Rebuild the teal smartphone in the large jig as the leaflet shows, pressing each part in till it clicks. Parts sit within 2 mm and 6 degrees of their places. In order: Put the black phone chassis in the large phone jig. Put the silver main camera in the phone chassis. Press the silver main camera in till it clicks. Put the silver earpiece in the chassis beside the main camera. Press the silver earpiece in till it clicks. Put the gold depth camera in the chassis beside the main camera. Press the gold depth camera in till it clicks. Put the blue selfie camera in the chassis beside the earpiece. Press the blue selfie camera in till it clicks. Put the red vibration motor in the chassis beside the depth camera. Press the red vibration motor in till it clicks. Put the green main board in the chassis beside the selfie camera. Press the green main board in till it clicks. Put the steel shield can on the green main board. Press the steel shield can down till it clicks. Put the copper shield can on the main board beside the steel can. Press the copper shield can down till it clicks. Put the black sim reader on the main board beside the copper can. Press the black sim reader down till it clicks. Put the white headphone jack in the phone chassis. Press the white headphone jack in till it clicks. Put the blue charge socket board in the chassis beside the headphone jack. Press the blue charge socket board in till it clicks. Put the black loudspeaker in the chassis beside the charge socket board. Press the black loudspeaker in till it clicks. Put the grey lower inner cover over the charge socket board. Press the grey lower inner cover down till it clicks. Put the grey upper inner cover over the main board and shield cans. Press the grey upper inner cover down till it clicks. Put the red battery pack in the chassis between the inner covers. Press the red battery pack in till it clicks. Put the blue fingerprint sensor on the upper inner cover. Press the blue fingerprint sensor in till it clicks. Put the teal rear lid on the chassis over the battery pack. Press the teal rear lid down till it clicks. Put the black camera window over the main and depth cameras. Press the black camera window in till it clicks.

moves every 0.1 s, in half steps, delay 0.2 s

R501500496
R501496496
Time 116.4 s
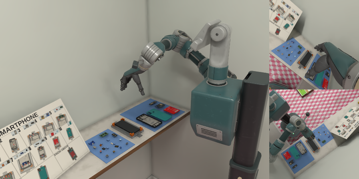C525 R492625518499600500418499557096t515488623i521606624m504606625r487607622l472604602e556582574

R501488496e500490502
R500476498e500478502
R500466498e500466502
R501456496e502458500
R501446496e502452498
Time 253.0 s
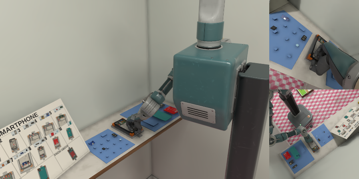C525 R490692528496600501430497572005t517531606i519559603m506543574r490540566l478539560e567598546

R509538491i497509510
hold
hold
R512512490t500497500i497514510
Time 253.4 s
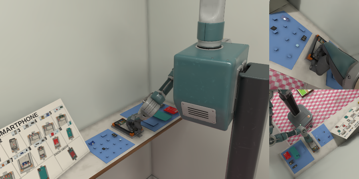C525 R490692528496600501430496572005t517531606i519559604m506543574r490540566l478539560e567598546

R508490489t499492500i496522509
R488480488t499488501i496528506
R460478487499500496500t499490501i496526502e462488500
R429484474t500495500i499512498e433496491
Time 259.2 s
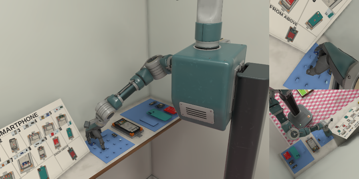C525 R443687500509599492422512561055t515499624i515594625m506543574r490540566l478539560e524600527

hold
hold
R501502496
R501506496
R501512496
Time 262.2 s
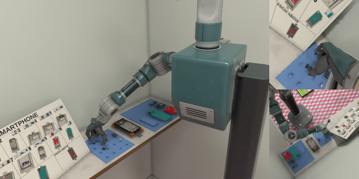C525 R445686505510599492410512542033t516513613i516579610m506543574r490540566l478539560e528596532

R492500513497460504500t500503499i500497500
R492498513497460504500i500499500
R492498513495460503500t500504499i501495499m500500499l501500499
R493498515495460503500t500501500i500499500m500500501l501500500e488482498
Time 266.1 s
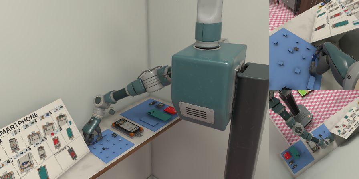C525 R438697515508599492427500431014t517526606i517568608m506543575r490540566l479539560e518612514

Rl501500497
Rt500503500i500496499m500500497r500500497
R506500499i500495499m500500497r500500497l501501497
Rm500500497
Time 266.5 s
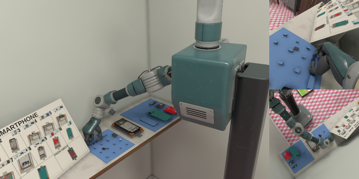C525 R438697515508599492427500431014t517526606i518568607m506543572r490540563l479539557e518612513

Rt500503499m500500497r500500497l500500498
Rm500500497r500500497l500500498
R503496496500500500500
R504490499m500500497r499501498l500501499
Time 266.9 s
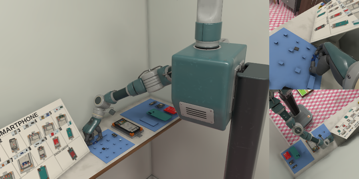C525 R439697515508599492427500431014t517526606i517567607m506544568r490540560l479540554e518612514

R506480501502500498500
R513462504t500502499i501496499m500501499r500502500
R524450504i501497499m500501501r500501501
R554452515m500500502l500500501
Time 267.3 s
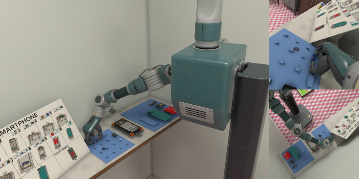C525 R439694516509599493428502431014t517526606i517567608m506544565r490541558l479541553e522611519

R581468523i500497499r500500501
R600482532498500500500m500500502r500500501l500500501e598482571
R602492533e594486556
R604498535e592488545
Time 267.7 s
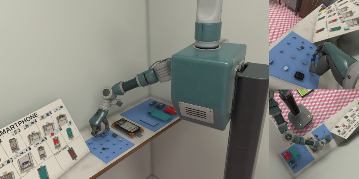C525 R453687521508599494428501431014t517526606i517567608m506544567r490542559l478541554e539606534

R602500533i501496498m500500499e592490535
R604500533t500503499i501495498r500500499e593490529
R600500532e585488524
R591504529500498500500m500500499l501500499e574490516
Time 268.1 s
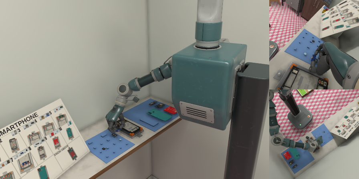C525 R474686528508599493428501431014t517526606i517567608m506544567r490542560l478541554e558603543

R575508524e559492510
R550514514t500502499i501496499
R531516509m500500501r500500501l500500501
R512510502
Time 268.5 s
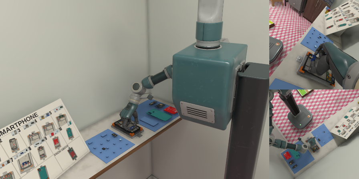C525 R490688533508599493428501431014t517526607i518567608m506544566r490542559l479541553e571601545

hold
hold
R501498496500500500500
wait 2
R500500498
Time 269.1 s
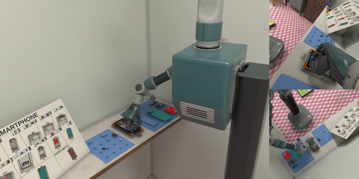C525 R491690534508599493428501430014t518526607i518567608m506544567r490542560l478541554e572602545

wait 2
R500500498500508502500
R500502500500516502500
R502504500502514502500
R500504498
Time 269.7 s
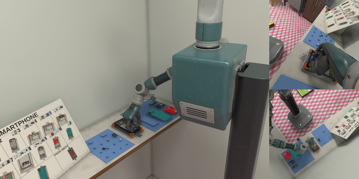C525 R491690534507599492425500434014t518526607i518567608m506544567r490542560l478541554e573602545

hold
hold
hold
hold
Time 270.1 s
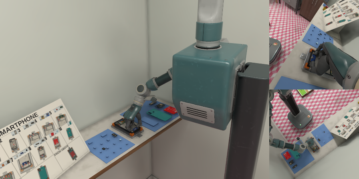C525 R491691534506600493423500436014t518526607i518567608m506544567r490542560l478541554e574602545

hold
R501500496
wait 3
Rt500501499i500498499
Rt500499500i500499500
Ri500501500
Rt500498500i500502500
Rt500498500i500503500
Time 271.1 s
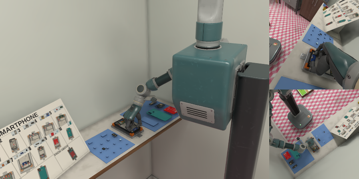C525 R491691534506600493423500436015t518526607i518567608m506544567r490542560l478541554e574602545

hold
Ri500502500
R500498498
R500494498
R500488498i500501501
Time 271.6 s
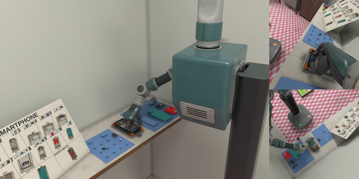C525 R491691534506600493423500436018t518524607i518569608m506544567r490542560l478541554e574603545

R501486496i499501500m500500502r500500502l500500501
Rt499501500i499500500m500499504r500498503l500499503
Rm500499505r500499504l501498503
Rm500500504r500499503l501499503
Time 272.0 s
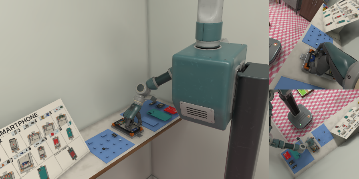C525 R491689534506600493423500436019t518523607i517570608m506544568r490541561l478540555e574602545

Rm500500503l500500502
Rr500500502
Rm500500501l500500501
R500498498500502500500t500502500i500497500
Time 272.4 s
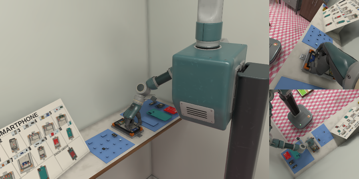C525 R491689534506600493423500436017t517524607i517570608m506543574r490540565l478539559e574602545

R500498498500510500500t500502499i500497499
R501498496500520500500t500501500i500498500
R503500494502530500500t500501499i500498499
R501500494504538499500t500500501i500500501
R501500494504542499500i500501500e517478507
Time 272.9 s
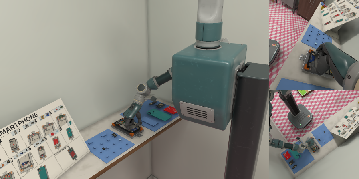C525 R491689534505600492418500443014t517526606i517568608m506543574r490540566l479539559e577601546

R501500496504542501500i500501500
R501500496504542501500
R503500496504542501500t500500499
R501500492504542501500
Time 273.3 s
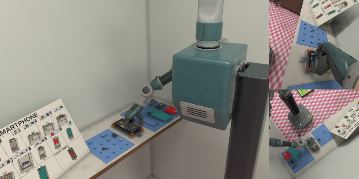C525 R491689534503600493405501469014t517526607i517568608m506543574r490540566l479539559e580596547

R502500490502542498500
R499500492502542498500
R501500494504542501500
R501500494504544501500
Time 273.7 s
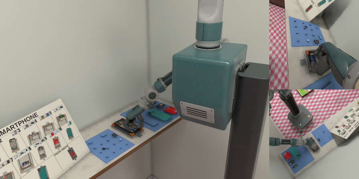C525 R491689533502600494400502497014t517526606i517568608m506543574r490540566l479539559e582597546

R501500494504544501500
R499500496504542501500
R499500496504542501500
R501500494504542501500
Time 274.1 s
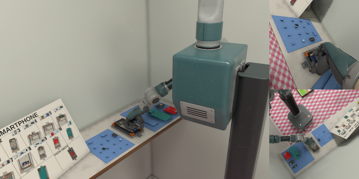C525 R491690532500600495403502526014t517526606i517568608m506543574r490540566l479539559e587605543

R501500492504542501500
R501500494504542499500
R499500494504542499500
R499500494504536499500e483520491
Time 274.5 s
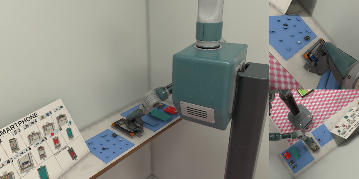C525 R491690532499600498415500553014t517526606i517568608m506543574r490540566l479539559e587611540

R501500496504526501500
R500498498502514500500
R501500496500506500500
hold
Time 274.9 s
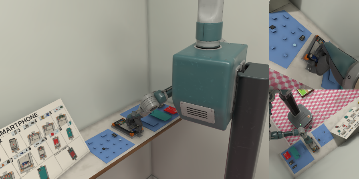C525 R491690532499600500429499570014t517526606i517568608m506543574r490540566l479539559e584615538

hold
hold
R500504498
R500510498
hold
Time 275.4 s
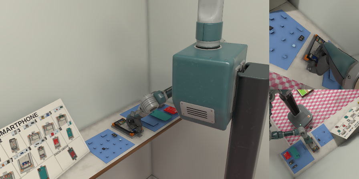C525 R491690531499600499430500571014t517526606i517568608m506543574r490540566l479539559e584615538

hold
hold
R503500496
R505500495
hold
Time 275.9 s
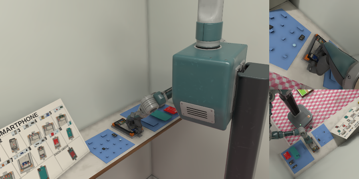C525 R491691532499600499430500571014t517526606i517568608m506543574r490540566l479539559e584615538

R505500495i500499500
hold
hold
R501500496i500498500
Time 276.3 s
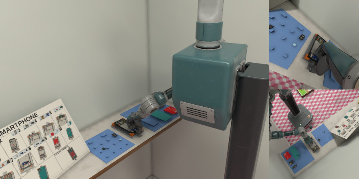C525 R491691531499600500430499571015t517526606i517569608m506543574r490540566l479539559e584615538

Ri500497500
R500494498
R500488500
R503488507
R502490514i500500499
R502494512
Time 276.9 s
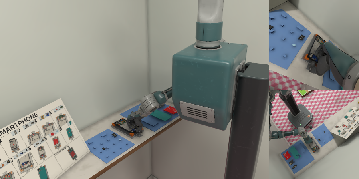C525 R491690532499600499430500571014t517526606i517566608m506543574r490540566l479539559e585615538

R499496506i500501500
hold
hold
hold
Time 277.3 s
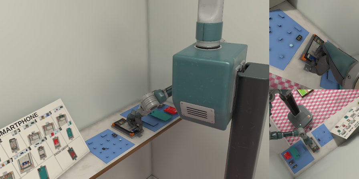C525 R491689534499600499430500571014t517526606i517567608m506543574r490540566l479539559e585614538

R499500492
R498502488
R499504484
R498502486
hold
